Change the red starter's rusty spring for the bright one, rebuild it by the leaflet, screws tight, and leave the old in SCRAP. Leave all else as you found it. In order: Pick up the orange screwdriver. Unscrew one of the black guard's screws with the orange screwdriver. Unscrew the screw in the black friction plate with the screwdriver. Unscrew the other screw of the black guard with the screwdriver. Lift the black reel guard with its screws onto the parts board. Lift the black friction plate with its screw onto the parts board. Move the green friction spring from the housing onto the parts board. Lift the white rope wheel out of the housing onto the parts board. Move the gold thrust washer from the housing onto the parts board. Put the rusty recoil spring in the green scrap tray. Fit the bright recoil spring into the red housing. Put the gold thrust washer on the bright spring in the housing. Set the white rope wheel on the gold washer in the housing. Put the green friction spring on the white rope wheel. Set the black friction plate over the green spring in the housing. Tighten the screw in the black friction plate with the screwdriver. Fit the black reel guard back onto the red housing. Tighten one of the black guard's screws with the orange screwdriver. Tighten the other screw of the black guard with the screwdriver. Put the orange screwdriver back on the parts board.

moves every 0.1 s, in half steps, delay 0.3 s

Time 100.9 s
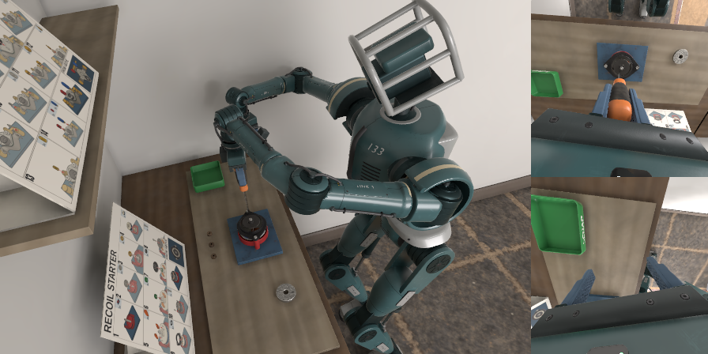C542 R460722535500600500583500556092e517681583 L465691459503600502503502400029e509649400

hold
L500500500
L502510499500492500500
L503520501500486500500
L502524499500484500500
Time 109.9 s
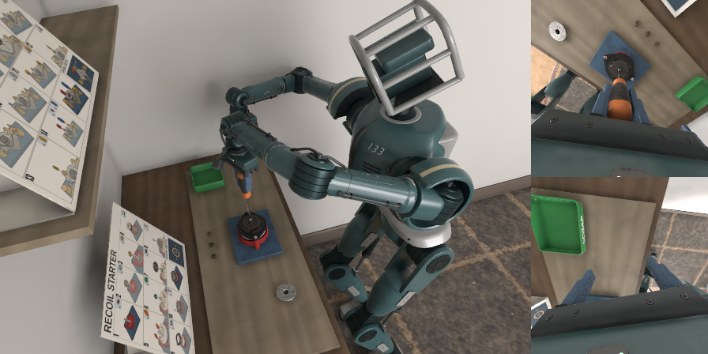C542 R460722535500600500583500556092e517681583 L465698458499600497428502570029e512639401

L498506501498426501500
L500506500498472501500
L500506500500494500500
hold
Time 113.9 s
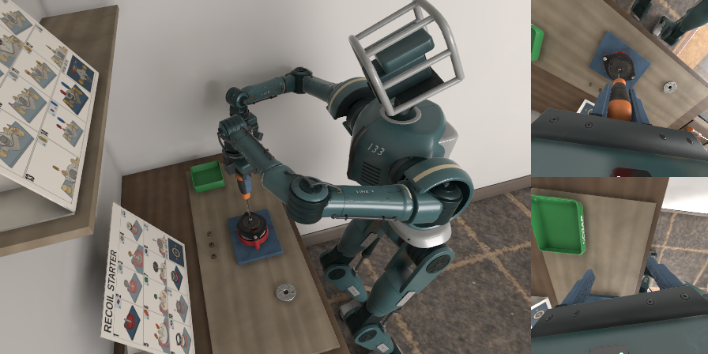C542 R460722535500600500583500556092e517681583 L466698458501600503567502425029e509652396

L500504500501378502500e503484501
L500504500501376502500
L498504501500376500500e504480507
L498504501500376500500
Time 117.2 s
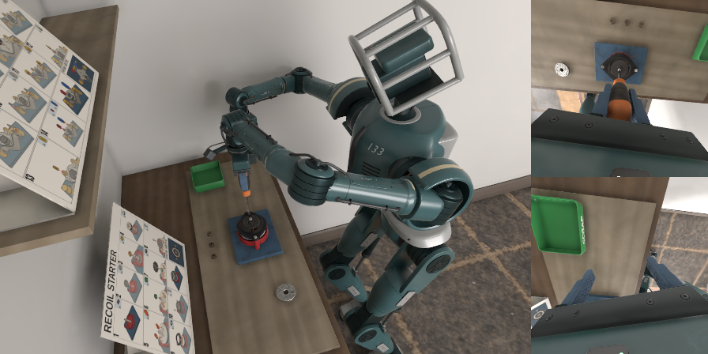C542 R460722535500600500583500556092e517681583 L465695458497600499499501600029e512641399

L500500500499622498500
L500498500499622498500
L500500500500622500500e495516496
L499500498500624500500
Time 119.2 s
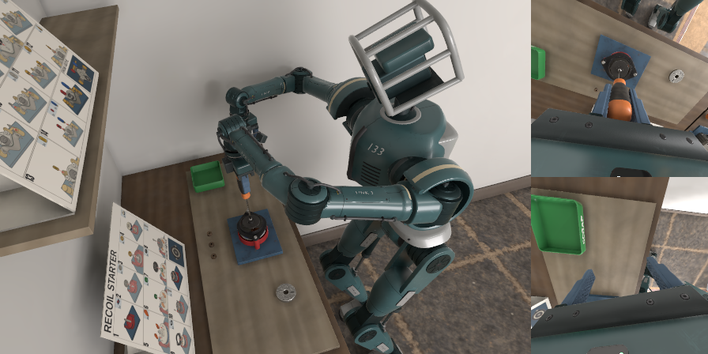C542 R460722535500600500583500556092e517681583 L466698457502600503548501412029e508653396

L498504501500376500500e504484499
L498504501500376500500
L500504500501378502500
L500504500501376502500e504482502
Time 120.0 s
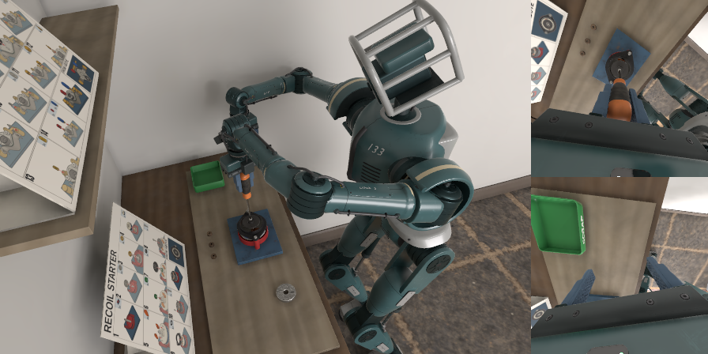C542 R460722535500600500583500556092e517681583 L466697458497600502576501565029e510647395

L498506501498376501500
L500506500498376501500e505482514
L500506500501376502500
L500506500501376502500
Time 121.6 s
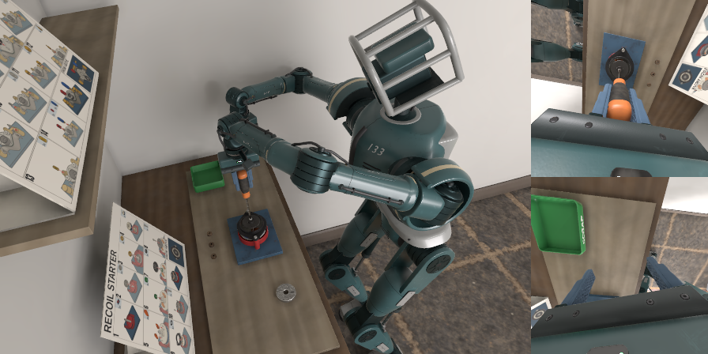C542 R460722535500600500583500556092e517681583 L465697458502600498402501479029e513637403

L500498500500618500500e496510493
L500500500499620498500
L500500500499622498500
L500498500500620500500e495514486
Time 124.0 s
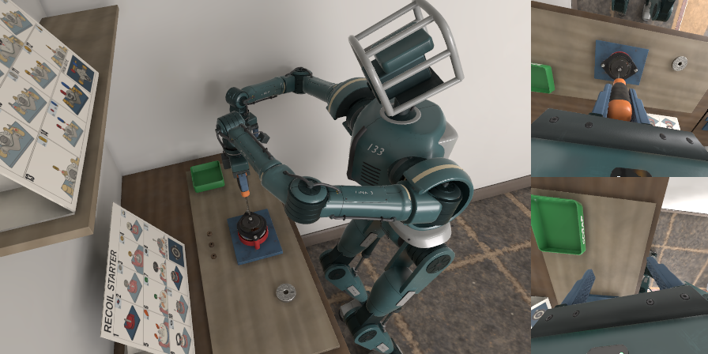C542 R460722535500600500583500556092e517681583 L466695457503600502511501401029e508653397

L500506500500456500500e502492496
L500504500500418500500
L500504500500396500500
L500504500500392500500e503492493
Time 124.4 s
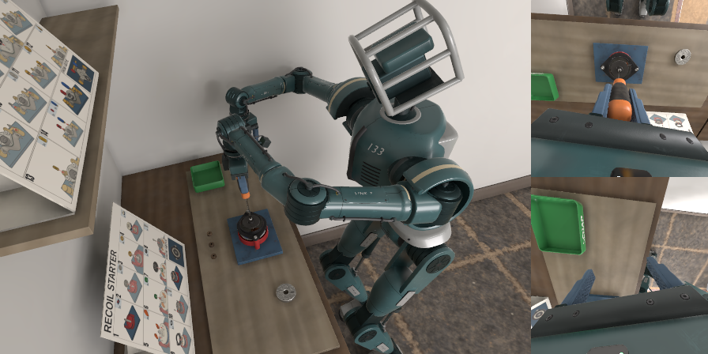C542 R460722535500600500583500556092e517681583 L465697458503600502511501401029e508654397

L500504500500392500500
L500504500500392500500
L500504500500390500500e504488495
L500504500501390502500
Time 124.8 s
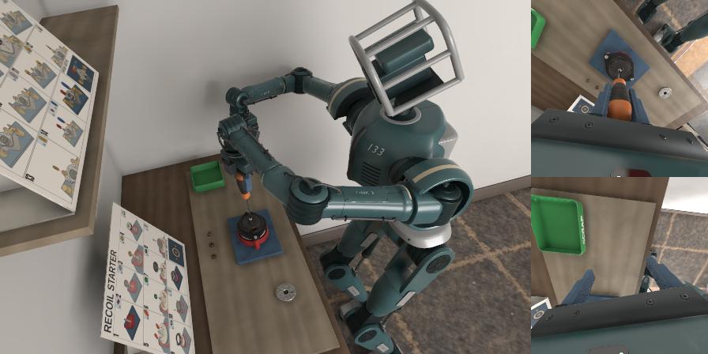C542 R460722535500600500583500556092e517681583 L466697458501600503574501433029e509652396

L500504500501390502500
L498504501500392500500e504486502
L498504501500390500500
L499504503500390500500
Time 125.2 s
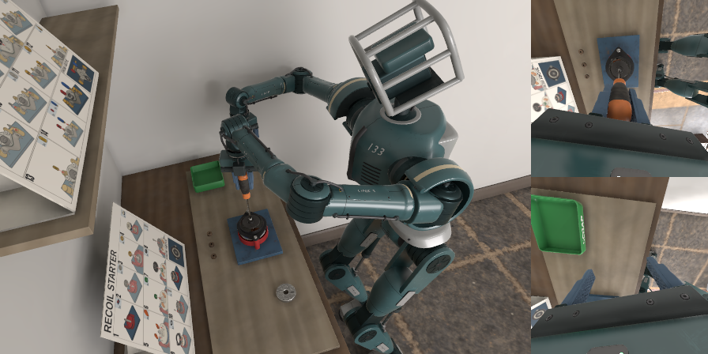C542 R460722535500600500583500556092e517681583 L466697458498600503600502505029e509650395

L501504502498390501500e504486507
L500504500500390500500
L500504500501390502500e503484508
L498504501500396500500
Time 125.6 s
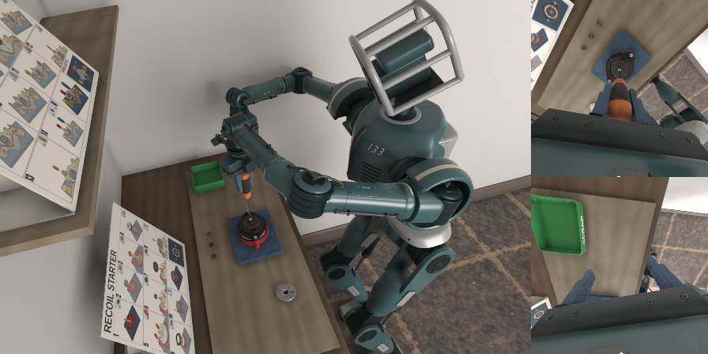C542 R460722535500600500583500556092e517681583 L466697458497600501568501574029e510647396

L498504501500434500500
L500504500500474500500
L500504500
hold
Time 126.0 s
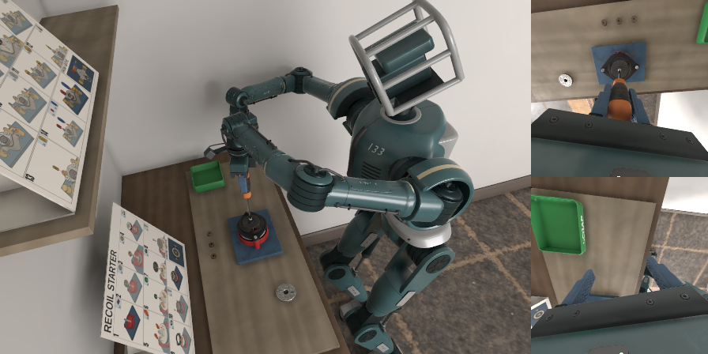C542 R460722535500600500583500556092e517681583 L466697458497600499501501600029e511644398

L500502500
L500490500
L500476500500506500500
L498472501500540500500e504488502
L501478502500576500500e502496499
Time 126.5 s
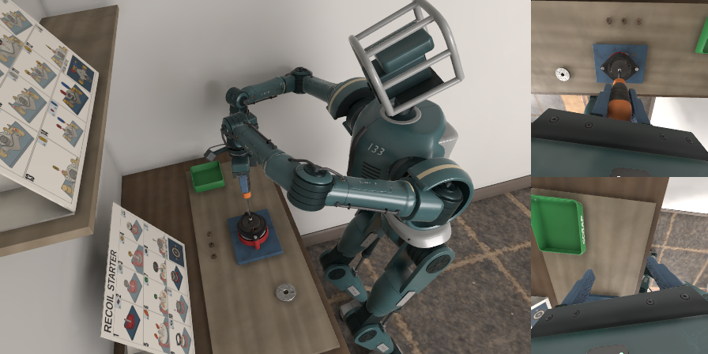C542 R460722535500600500583500556092e517681583 L466697458497600499496501600029e511644398

L501484502500598500500e499504496
L501486497500604500500e497508492
L502488492500604500500e498508487
L504492485500606500500e498510479
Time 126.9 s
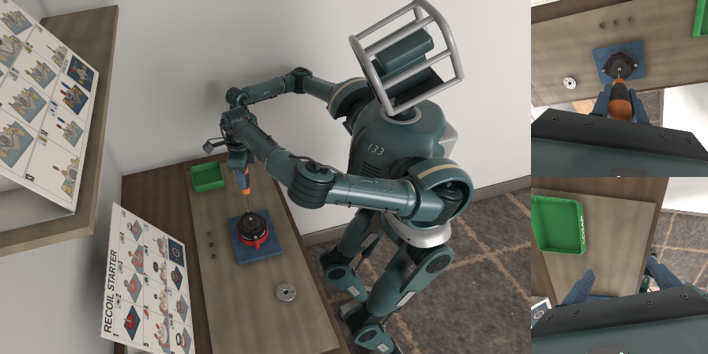C542 R460722535500600500583500556092e517681583 L466693458497600499523501597029e511643398

L506496477500604500500e499512474
L507498471499606498500e501514470
L508500468499606498500e501514470
L508500468500608500500e501514470
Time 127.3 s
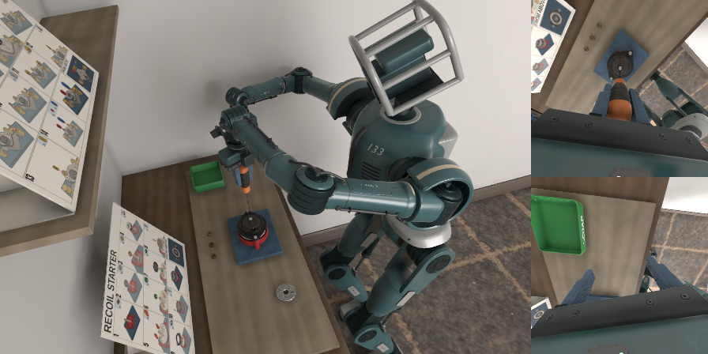C542 R460722535500600500583500556092e517681583 L466690457497600502584501555029e511644395

L508500468500608500500e505514468
L508500468500606500500e504514473
L506502474500604500500e501514480
L506508477499606498500e502516482
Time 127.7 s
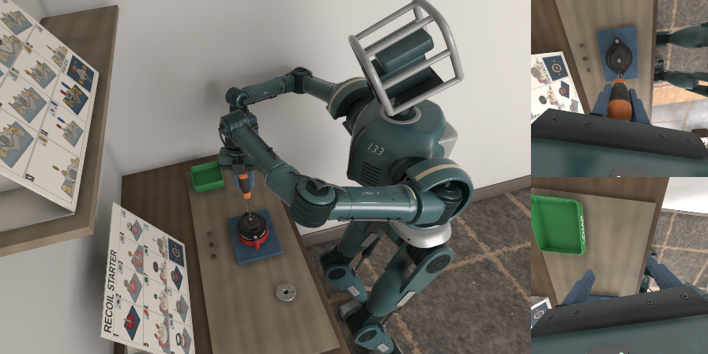C542 R460722535500600500583500556092e517681583 L467690450499600503598501481029e511647388

L503518486499606498500e499518491
L501526494500602500500e497522495
L500526500500588500500e496520501
L500520500500568500500
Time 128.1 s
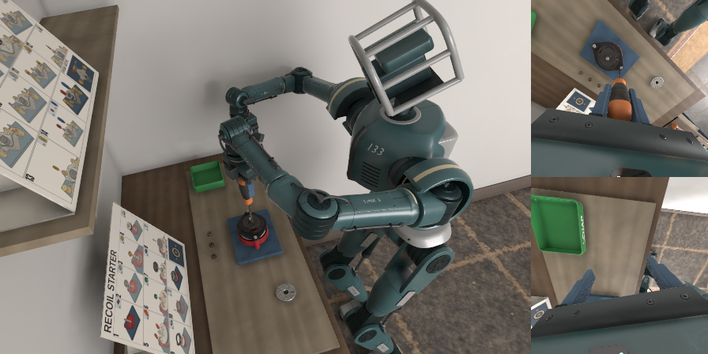C542 R460722535500600500583500556092e517681583 L469691444502600503557501418029e512651384

L500510500500540500500
L500502500
hold
L500500500
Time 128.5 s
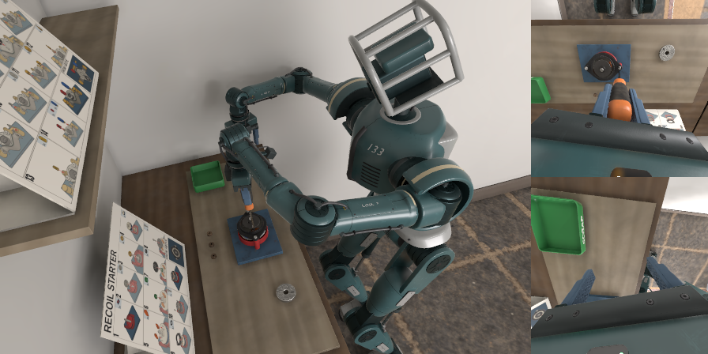C542 R460722535500600500583500556092e517681583 L469696443503600501497501400029e511655383

L500502500
L500512500500492500500
L502524499500486500500
L502528499500484500500
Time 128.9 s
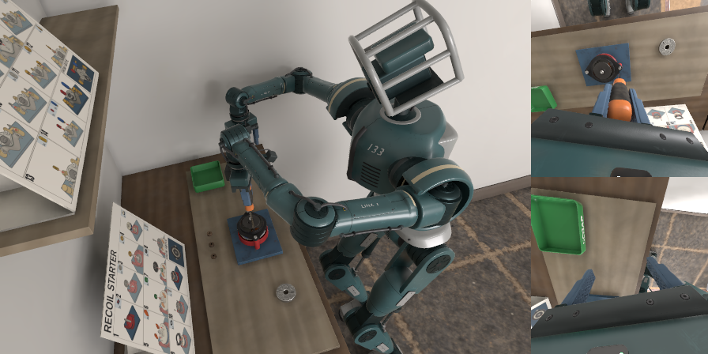C542 R460722535500600500583500556092e517681583 L469696443503600501490501400029e511655383

L500524500500486500500
L500518500
L500514500
L500512500
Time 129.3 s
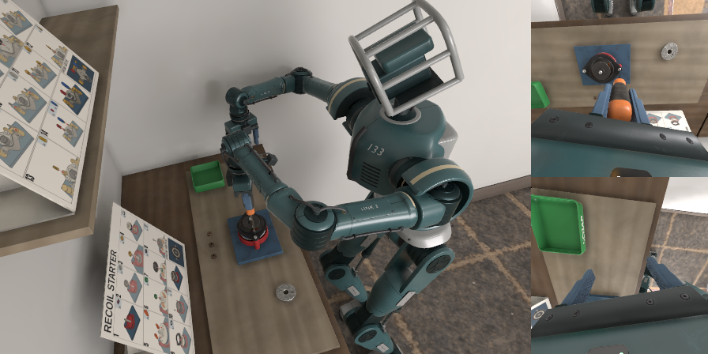C542 R460722535500600500583500556092e517681583 L469701443503600501500501400029e511657382

L501508502500492500500
L500504500500454500500
L500504500500414500500e504492492
L500504500500392500500
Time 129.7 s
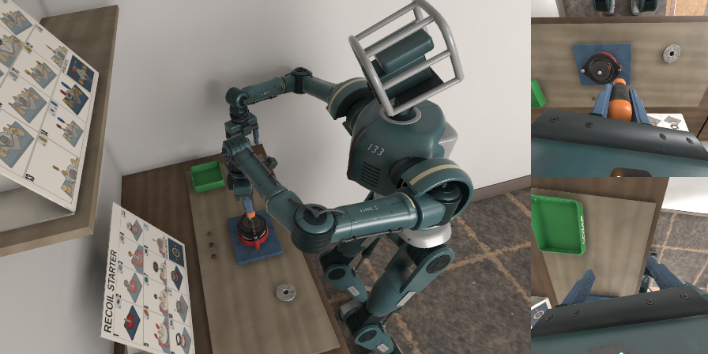C542 R460722535500600500583500556092e517681583 L469704443503600502502501400029e510659382

L500504500500386500500
L500504500500386500500e504492492
L500504500500388500500
L500504500500388500500
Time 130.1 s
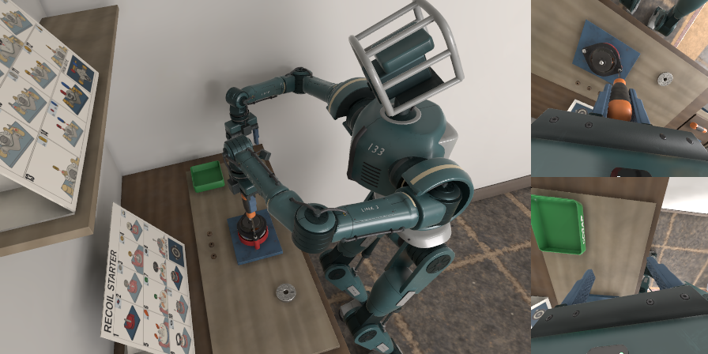C542 R460722535500600500583500556092e517681583 L469704443501600503559501420029e511658381

L500504500500386500500e503488498
L500504500500386500500
L500504500500386500500
L500504500500386500500e502484503
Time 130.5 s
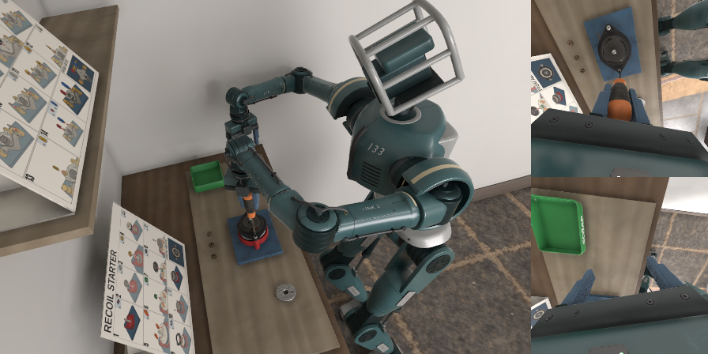C542 R460722535500600500583500556092e517681583 L469704443499600503599501488029e512656380

L500504500500386500500
L500504500498388501500
L500504500498386501500
L500504500500384500500e500486510
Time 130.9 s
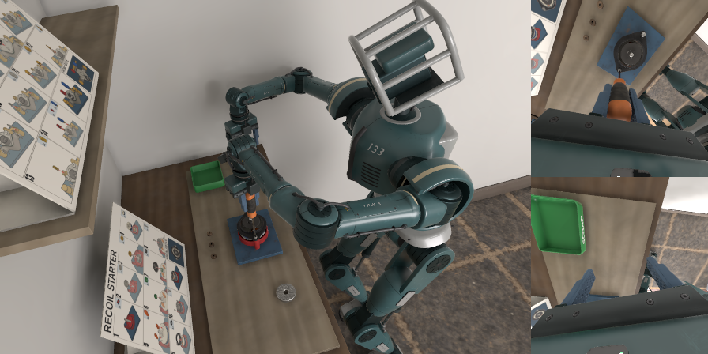C542 R460722535500600500583500556092e517681583 L469704444497600502576501565029e512653380

L499506498500386500500
L500506500500386500500
L500506500500386500500e499486513
L498506501500386500500
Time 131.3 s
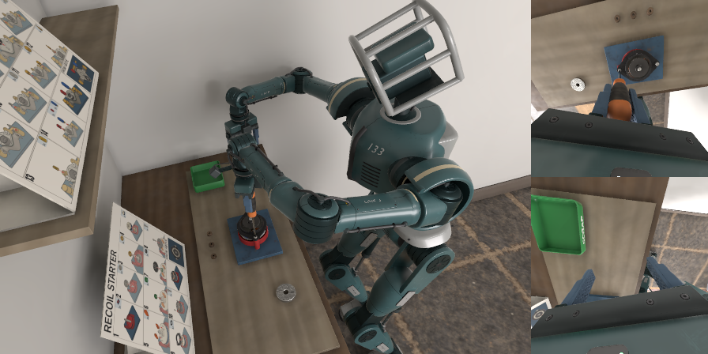C542 R460722535500600500583500556092e517681583 L469704444497600499505501600029e512651381

L500506500500388500500
L499506498500386500500e501486509
L499506498500388500500
L500506500500386500500
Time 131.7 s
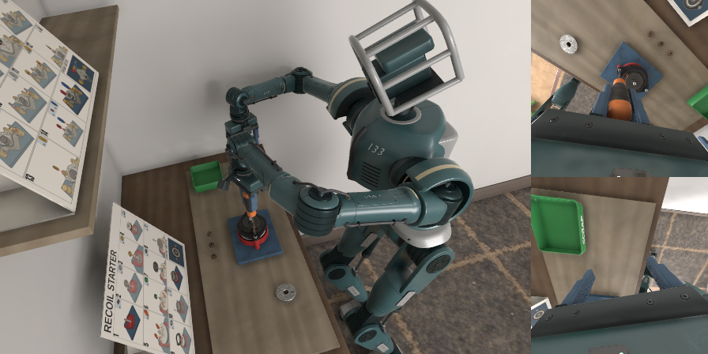C542 R460722535500600500583500556092e517681583 L469704444499600497430501572029e513648383

L500506500499394498500e503488508
L500506500499432498500
L500506500500472500500
hold
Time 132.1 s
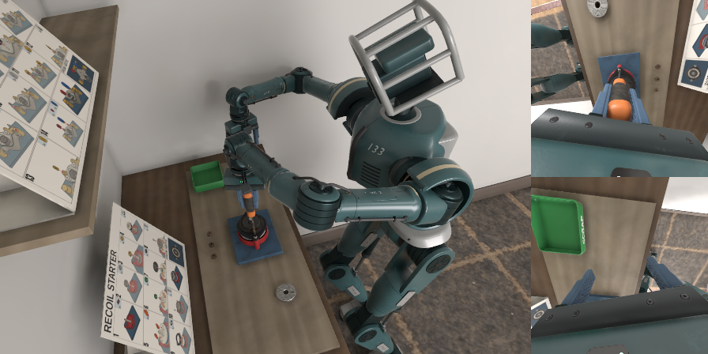C542 R460722535500600500583500556092e517681583 L469704444501600498400501499029e513645385

hold
L498496501
L498488501499508498500
L498486501500550500500
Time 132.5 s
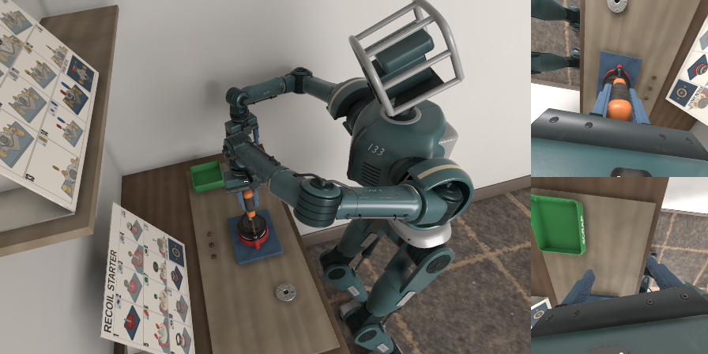C542 R460722535500600500583500556092e517681583 L469703444502600498402501478029e513643385

L501490502500594500500
L502498499500616500500e499510491
L500498500500622500500
L500498500500620500500
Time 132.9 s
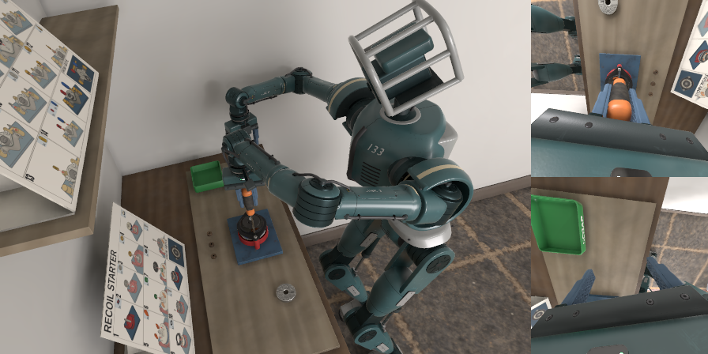C542 R460722535500600500583500556092e517681583 L469702444501600497400501502029e513644386

L502500499499620498500e499514491
L502500499500620500500
L500500500500622500500
L500500500499622498500e499514491
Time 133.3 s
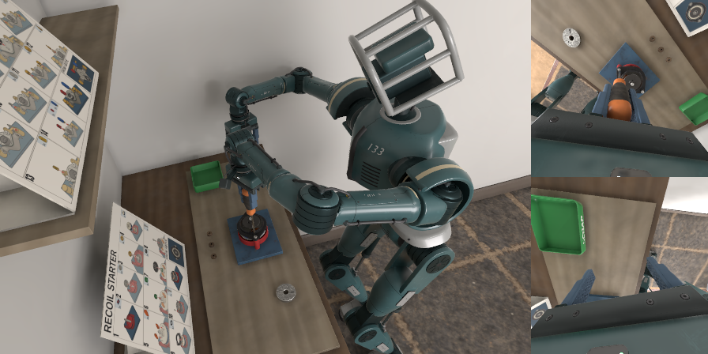C542 R460722535500600500583500556092e517681583 L469701444499600497429501571029e513647384

L502500499499622498500
L502500499500620500500
L502500499500624500500e500512493
L500500500500624500500
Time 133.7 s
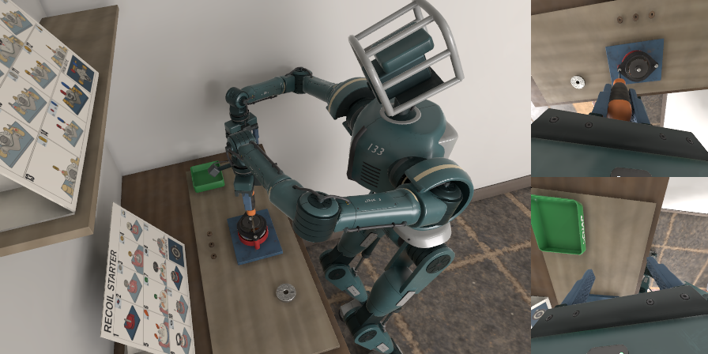C542 R460722535500600500583500556092e517681583 L469702444497600499510501599029e512650382

L500498500500620500500
L500500500499620498500e497514499
L499500498499622498500
L500500500500624500500
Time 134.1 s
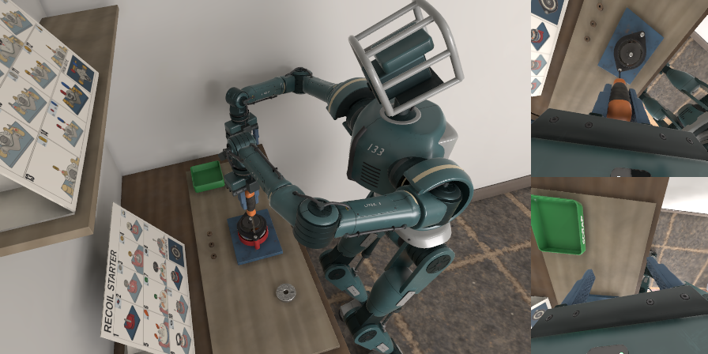C542 R460722535500600500583500556092e517681583 L469702444497600502589501546029e512653380

L500498500500624500500e498510501
L500500500500622500500
L498500501500622500500e497504507
L500500500500620500500
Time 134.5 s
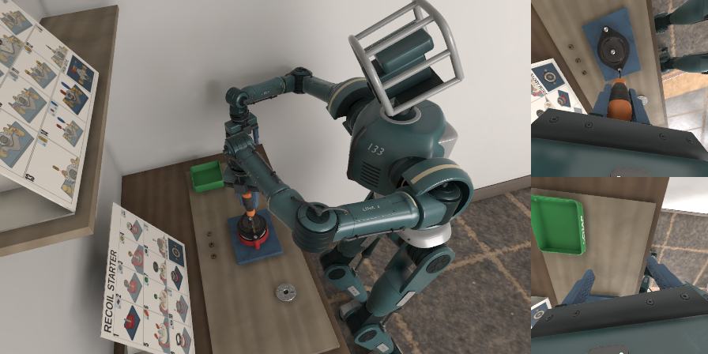C542 R460722535500600500583500556092e517681583 L469702443500600503592501460029e511656380

L500500500500612500500
L500506500500574500500
L500512500500530500500
L500512500
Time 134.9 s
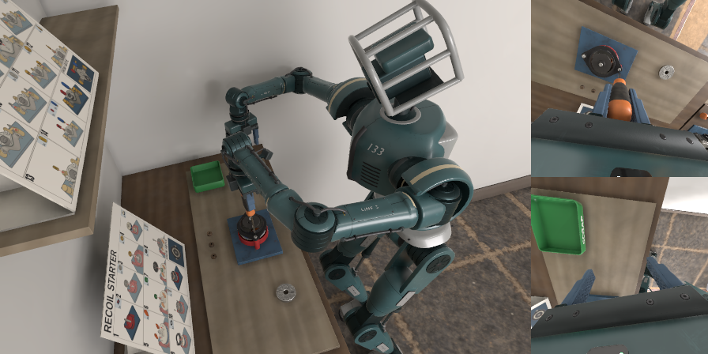C542 R460722535500600500583500556092e517681583 L469701443503600502529501404029e511658382

L500510500500492500500
L500506500500450500500e502494496
L500504500500406500500
L500504500500382500500
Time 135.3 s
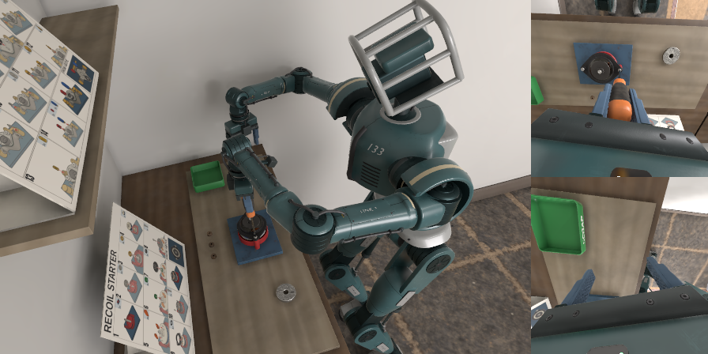C542 R460722535500600500583500556092e517681583 L469704443503600502506502400029e510660382

L500504500500376500500e504492492
L500504500500376500500
L500504500500376500500
L500504500500376500500e504488495
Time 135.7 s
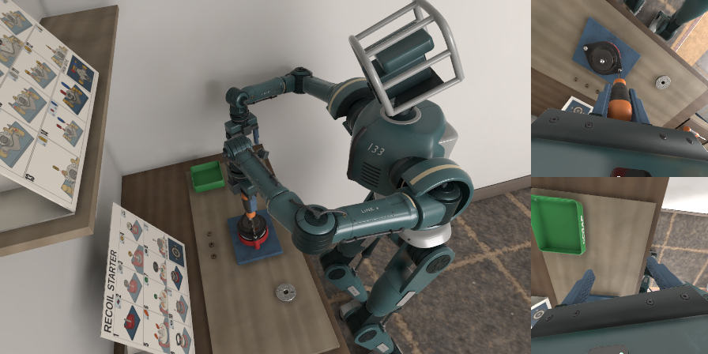C542 R460722535500600500583500556092e517681583 L469704443501600503566501425029e511659381

L500504500500376500500
L500504500500374500500
L500504500500376500500e501486504
L500504500500378500500
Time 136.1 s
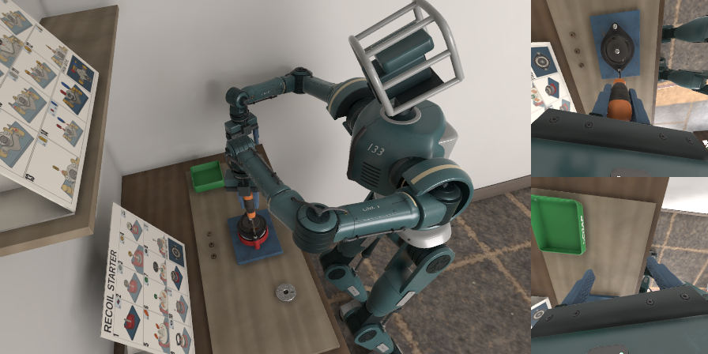C542 R460722535500600500583500556092e517681583 L469704443499600503600501503029e512656380

L498504501500376500500
L498504501498376501500e501484509
L498504501500378500500
L500504500500378500500
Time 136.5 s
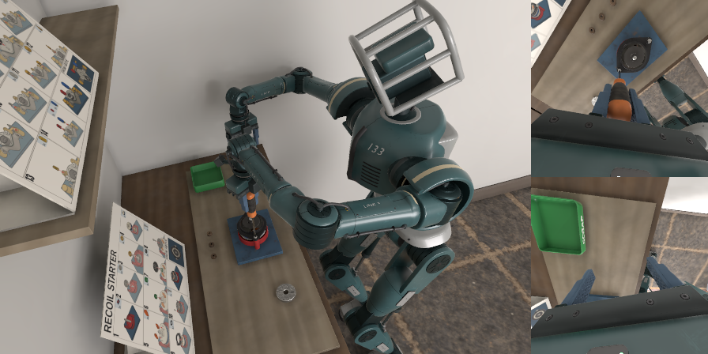C542 R460722535500600500583500556092e517681583 L469704444497600501560501580029e512654380

L500504500500376500500e501486509
L498504501500378500500
L498504501500376500500
L498504501498376501500e501486509
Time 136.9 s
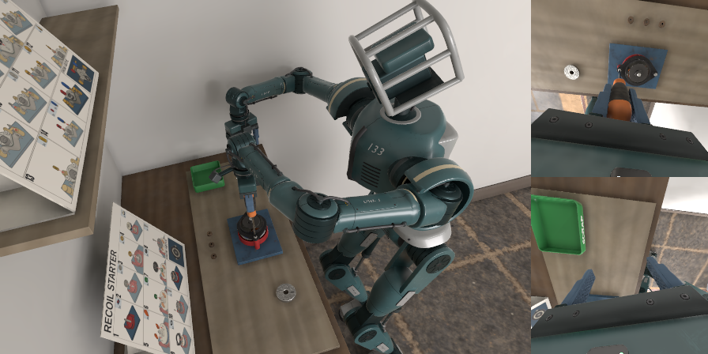C542 R460722535500600500583500556092e517681583 L469703444498600498477501597029e512651382

L499504498501376502500
L499504498501376502500e503484505
L497504499500384500500
L498504501498424501500
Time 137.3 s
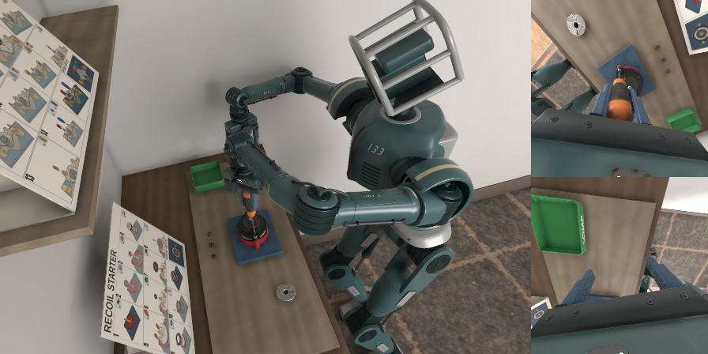C542 R460722535500600500583500556092e517681583 L469703444500600497410502544029e512648384

hold
hold
hold
L499496498
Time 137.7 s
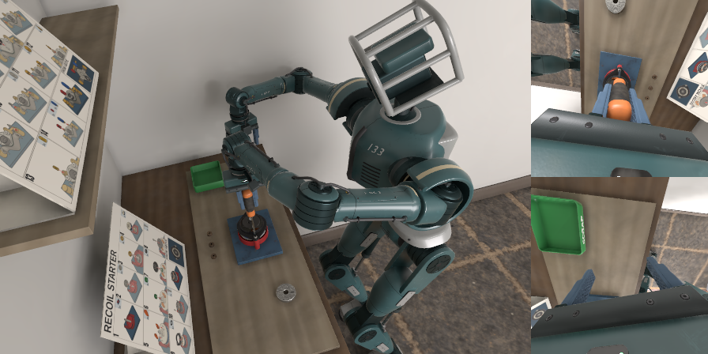C542 R460722535500600500583500556092e517681583 L469703444502600497402502481029e513645386

L499488498500508500500
L500486500500548500500
L501492502500592500500e499506496
L500498500500616500500e498510494
L500498500502622499500
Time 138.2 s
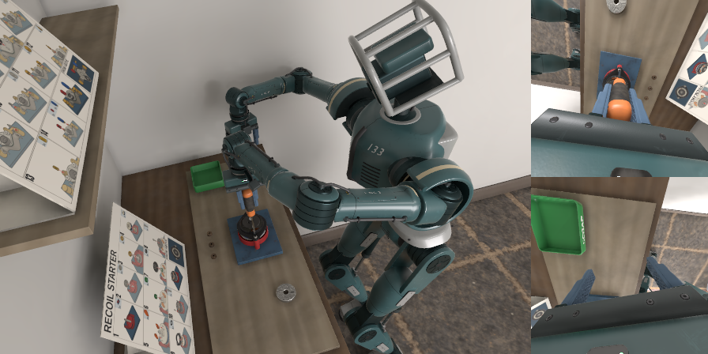C542 R460722535500600500583500556092e517681583 L469703444502600497402501479029e513645385

L502500499499624498500
L502500499499622498500e498512494
L500500500499620498500
L500498500500622500500
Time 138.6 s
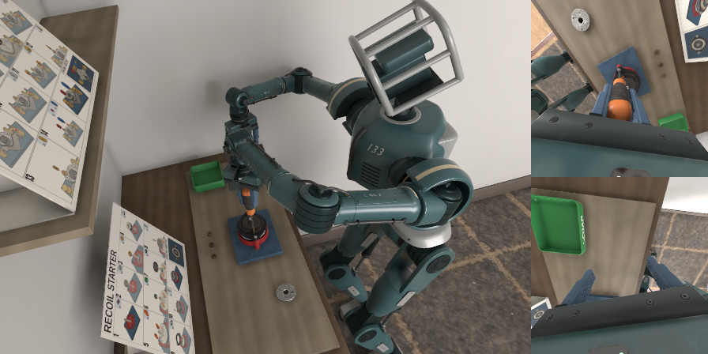C542 R460722535500600500583500556092e517681583 L469701444500600497410501543029e512647384

L502500499500622500500e499512491
L502500499500620500500
L500500500500620500500
L500500500499622498500e500514493
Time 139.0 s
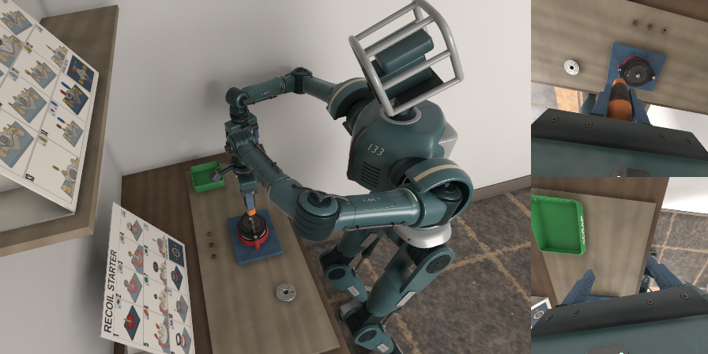C542 R460722535500600500583500556092e517681583 L469701444497600498488501599029e512650382

L500500500499620498500
L500498500499622498500e501510494
L500500500500622500500
L500500500500620500500
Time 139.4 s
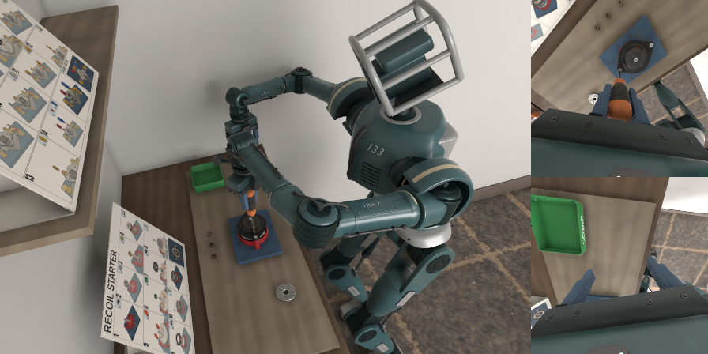C542 R460722535500600500583500556092e517681583 L469702444497600501569502572029e512653381

L500500500500622500500e498508501
L500500500500622500500
L500498500500624500500
L500500500500624500500e496506508
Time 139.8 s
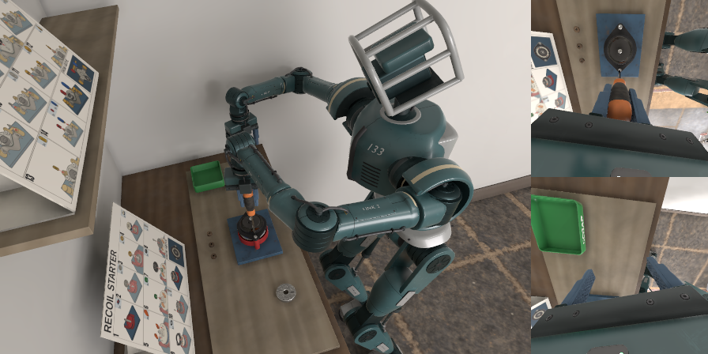C542 R460722535500600500583500556092e517681583 L469701443499600503600501493029e512656380

L499500498500622500500
L500500500500614500500
L500506500500572500500
L500512500
